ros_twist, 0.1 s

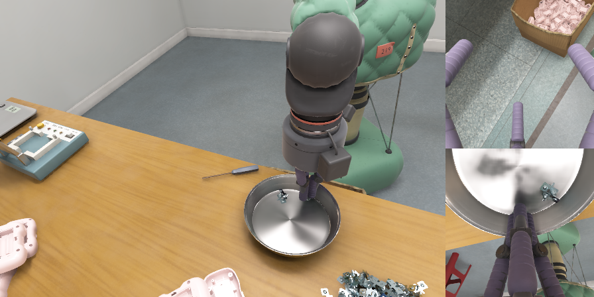R 626 -592 789, 1 -1 -100, -50 -86 0, 4. L 600 49 855, 6 -79 -62, -98 -17 13, 102. Camera 868 -761 1171, -72 12 -68, 29 95 -14

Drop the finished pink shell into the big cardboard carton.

right_twist: {linear: {x: -0.001, y: 0.005, z: -0.007}, angular: {x: 0.00, y: 0.00, z: 0.00}}
right_gripper: {position: 0.004}
left_twist: {linear: {x: 0.000, y: 0.000, z: 0.000}, angular: {x: 0.00, y: 0.00, z: 0.00}}
left_gripper: {position: 0.102}
